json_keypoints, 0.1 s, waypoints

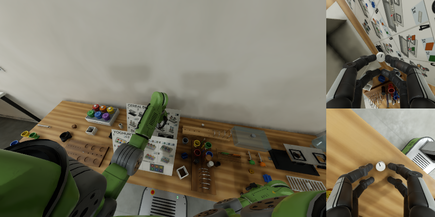R 214 -507 15, -1 0 -100, -62 79 0, 32, tips 18 -24 147, 18 24 147, -18 24 146, -18 -24 146. L 501 95 219, -1 0 -100, 84 -55 -1, 17, tips 18 16 146, 18 -17 146, -18 -6 143, -18 8 143. Base. Camera 108 11 881, 63 10 -77, 16 -99 0
{"right": {"points": [214.7, -506.7, 134.7, 230.0, -527.2, 14.6, 197.8, -486.1, 14.9], "thumb": [18.3, -24.1, 146.7], "index": [18.4, 24.0, 146.6], "middle": [-18.4, 23.7, 146.4], "ring": [-18.4, -23.5, 146.3]}, "left": {"points": [502.3, 95.6, 339.4, 516.7, 85.2, 219.3, 485.5, 105.6, 219.6], "thumb": [18.4, 16.5, 146.4], "index": [18.4, -16.8, 146.5], "middle": [-18.4, -6.4, 143.5], "ring": [-18.4, 8.3, 143.3]}, "base": [0.0, 0.0, 0.000]}

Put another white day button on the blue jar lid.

{"right": {"points": [213.0, -507.1, 134.7, 227.6, -525.2, 14.7, 199.2, -488.3, 14.7], "thumb": [18.2, -19.1, 146.7], "index": [18.4, 19.0, 146.7], "middle": [-18.4, 18.7, 146.4], "ring": [-18.4, -18.5, 146.3]}, "left": {"points": [498.5, 101.0, 343.9, 507.5, 94.6, 223.9, 488.9, 107.6, 223.9], "thumb": [18.4, 10.8, 144.4], "index": [18.4, -7.4, 143.5], "middle": [-18.4, -6.3, 143.3], "ring": [-18.4, 8.2, 143.1]}, "base": [0.0, 0.1, 0.000]}
